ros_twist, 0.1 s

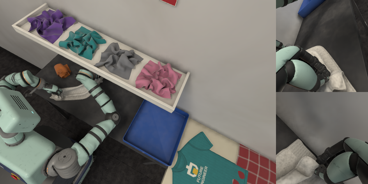R 643 -24 865, 7 1 -100, 100 0 7, 0, tips 11 38 102, 19 46 105, 3 48 105. L 407 118 866, 0 0 -100, -55 84 0, 0, tips 12 -41 101, 17 -45 105, 4 -45 104. Base. Camera 230 -444 1776, 45 12 -89, 46 -88 12

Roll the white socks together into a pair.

right_twist: {linear: {x: -0.031, y: -0.049, z: 0.090}, angular: {x: 0.02, y: -0.18, z: 0.00}}
right_gripper: {position: 0.000}
right_thumb: {thumb_x: 0.000, thumb_y: 0.000, thumb_z: 0.000}
right_index: {index_x: 0.000, index_y: 0.000, index_z: 0.000}
right_middle: {middle_x: 0.000, middle_y: 0.000, middle_z: 0.000}
left_twist: {linear: {x: -0.028, y: -0.045, z: 0.086}, angular: {x: 0.01, y: -0.02, z: 0.02}}
left_gripper: {position: 0.000}
left_thumb: {thumb_x: 0.000, thumb_y: 0.000, thumb_z: 0.000}
left_index: {index_x: 0.000, index_y: 0.000, index_z: 0.000}
left_middle: {middle_x: 0.000, middle_y: 0.000, middle_z: 0.000}
cmd_vel: {linear: {x: 0.000, y: 0.000}, angular: {z: 0.00}}
